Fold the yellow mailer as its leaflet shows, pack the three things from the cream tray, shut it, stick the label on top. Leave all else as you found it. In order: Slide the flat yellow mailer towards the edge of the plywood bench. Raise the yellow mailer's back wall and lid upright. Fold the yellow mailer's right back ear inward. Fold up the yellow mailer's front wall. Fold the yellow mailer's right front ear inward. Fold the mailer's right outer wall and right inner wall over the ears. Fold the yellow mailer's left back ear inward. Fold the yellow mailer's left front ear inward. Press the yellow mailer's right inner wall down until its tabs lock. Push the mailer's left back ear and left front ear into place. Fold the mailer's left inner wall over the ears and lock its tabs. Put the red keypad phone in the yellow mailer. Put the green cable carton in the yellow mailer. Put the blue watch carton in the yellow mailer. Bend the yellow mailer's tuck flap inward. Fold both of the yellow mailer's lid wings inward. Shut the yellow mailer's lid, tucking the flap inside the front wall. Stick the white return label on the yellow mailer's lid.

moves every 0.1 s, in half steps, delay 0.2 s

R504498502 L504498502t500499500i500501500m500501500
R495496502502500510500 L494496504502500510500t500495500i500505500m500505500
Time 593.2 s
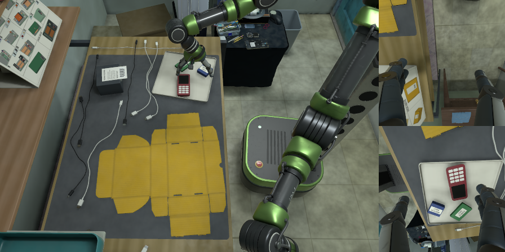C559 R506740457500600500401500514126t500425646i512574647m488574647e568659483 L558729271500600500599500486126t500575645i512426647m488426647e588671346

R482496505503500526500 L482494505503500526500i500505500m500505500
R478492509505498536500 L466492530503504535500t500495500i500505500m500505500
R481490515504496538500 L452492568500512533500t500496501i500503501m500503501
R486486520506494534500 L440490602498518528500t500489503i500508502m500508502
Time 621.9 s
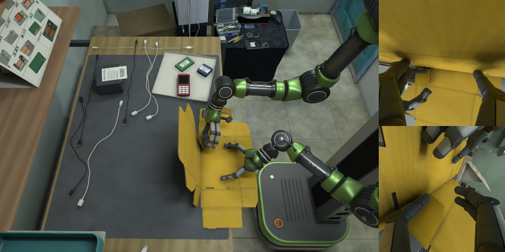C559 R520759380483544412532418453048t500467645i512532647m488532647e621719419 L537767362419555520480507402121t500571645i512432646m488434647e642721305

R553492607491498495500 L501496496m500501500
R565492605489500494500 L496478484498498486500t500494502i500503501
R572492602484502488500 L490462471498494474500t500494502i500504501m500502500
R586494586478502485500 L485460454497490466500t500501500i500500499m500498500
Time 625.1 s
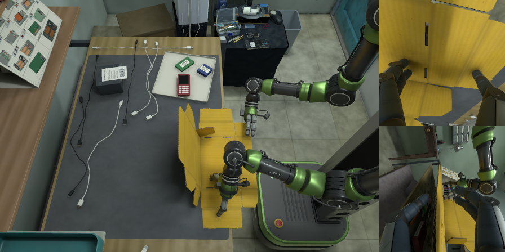C559 R563769392483500401500400500049t500466646i512532647m488532647e646720416 L526767328477597500508502400121t500569645i512430646m488433646e617718316

R498466488516506496500
R500456486521508495500 Lt500496502i500514504
R498450484525510494500
R485438480531510493500t500501500 Li500515505
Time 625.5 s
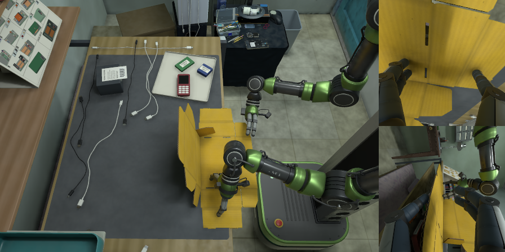C559 R563766391481506402499400494049t500466646i512532647m488532647e649720415 L526767328477597500508502400121t500570645i512430646m488433646e617718316

R470430474537510490500
R449430469541512490500t500505499 Lt500495502
R432440466543512489500t500508499 Li500516505
R420458464545512487500t500509499 Li500516504
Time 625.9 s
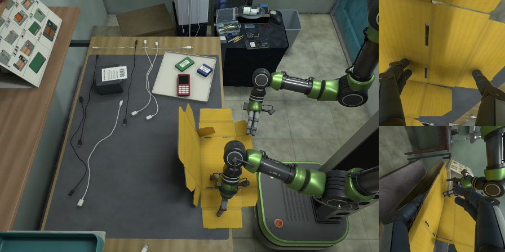C559 R561756388476526406493403475055t500461646i512532647m488532647e656719415 L526767328477597500508502400121t500570645i512430646m488433646e617718316

R413476463545512487500t500509499 Lt500494502
R413496461545512487500t500510499 Li500517504
R418510464543510487500t500509499 Lt500493502
R428524468542508485500t500508499 Li500518504
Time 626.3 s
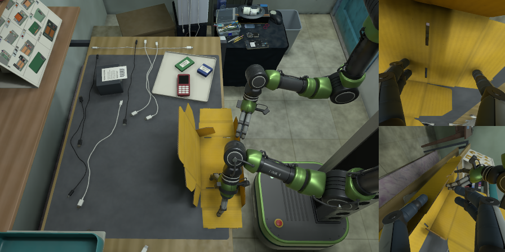C559 R549750384473552419483414451051t500464645i512532647m488532647e647720419 L526767328477597500508502400121t500570645i512431646m488433646e617718316

R440532475542506485500
R455536481538504486500t500502500 Lt500493502i500519504
R465534485531502489500t500499501
Rt500496502 Li500520505
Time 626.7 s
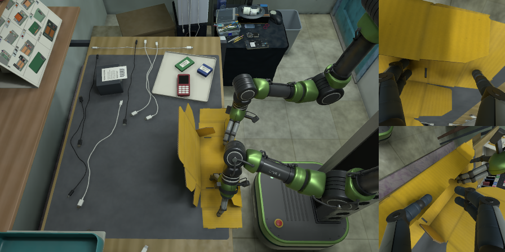C559 R539754379475572436474431433042t500473644i512532647m488532647e632720418 L526767328477597500508502400121t500570645i512430646m488433646e617718316

R476520491508500499500t500493503 Lt500492502
Rt500490503 Li500521505
R479518493t500488504
Rt500487504 Lt500492502i500522505
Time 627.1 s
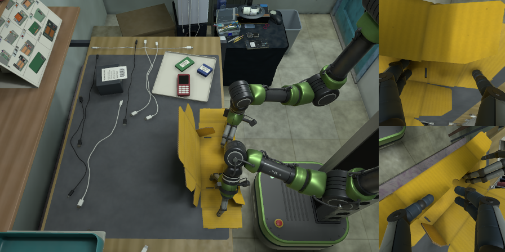C559 R538756379478580445469440426039t500476643i512532647m488532647e625720416 L526767328476597500509502400121t500570645i512430646m488433646e617718316

Rt500485504 Li500523505
Rt500484504 Lt500491502
Rt500482504 Lt500491503i500524505
Rt500481503
